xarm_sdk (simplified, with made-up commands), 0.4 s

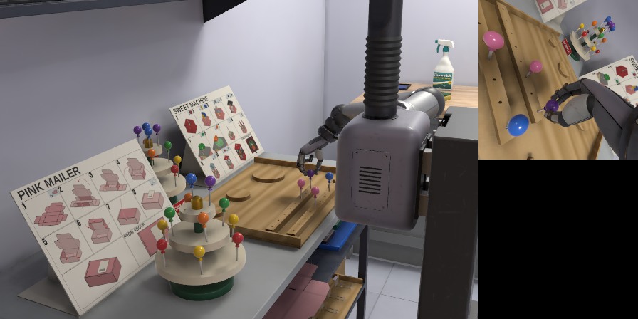R 359 -495 85, 0 0 -100, 89 46 0, 19, tips 13 24 105, 20 56 105, 6 55 105, -8 34 55. Base. Camera -163 1025 676, 43 -84 -32, -90 -44 -3
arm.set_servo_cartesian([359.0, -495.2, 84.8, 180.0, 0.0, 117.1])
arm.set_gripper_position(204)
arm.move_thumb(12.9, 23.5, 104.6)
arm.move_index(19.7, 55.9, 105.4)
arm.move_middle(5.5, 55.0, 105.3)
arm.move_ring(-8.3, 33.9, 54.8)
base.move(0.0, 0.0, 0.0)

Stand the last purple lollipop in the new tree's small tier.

arm.set_servo_cartesian([359.0, -494.8, 153.2, 179.9, 0.1, 117.1])
arm.set_gripper_position(37)
arm.move_thumb(13.9, 37.9, 100.1)
arm.move_index(18.9, 49.6, 103.6)
arm.move_middle(5.1, 47.3, 102.4)
arm.move_ring(-8.2, 33.9, 50.8)
